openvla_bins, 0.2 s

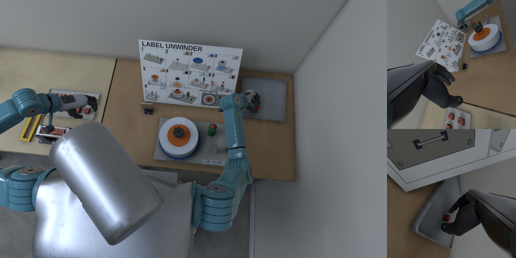R 299 -108 1154, 61 47 63, 36 -88 30, 19, tips 15 23 124, 15 71 125, 6 44 74. L -413 -65 943, -1 31 95, -81 56 -19, 43, tips 15 -18 124, 21 -76 126, 4 -75 126. Base. Camera 1077, 0 -32 -95

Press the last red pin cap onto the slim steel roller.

129 128 127 136 101 120 50 128 128 128 128 128 128 128 128 128 128 128 128 128 128 128 112 128 128 128 128 128 128 128 128 128 128 128 128
